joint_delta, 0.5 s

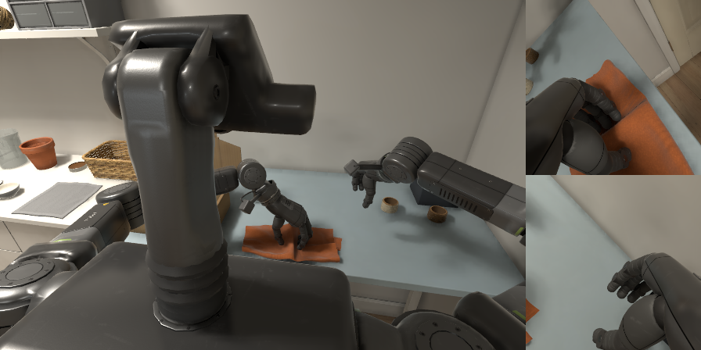R joints 98 59 -82 110 62 -59 43, 572 -223 124, 17 5 -98, 95 26 18, 48, tips 15 15 125, 21 78 126, 4 78 125, -12 79 121, -28 81 109. L joints 84 22 -78 90 94 -63 -31, 477 -45 15, 0 0 -100, 6 100 0, 34, tips 15 -22 124, 21 -72 126, 4 -70 125, -13 -69 121, -28 -71 109. Torso joints 189. Base. Camera -105 -104 567, 84 19 -50, 19 -98 -4

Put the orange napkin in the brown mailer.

R500500500500501500499501t500500500i500500500m500500500r499500500l500500500 L499499496498497498500483t500492500i499511499m500510500r500510500l500510500
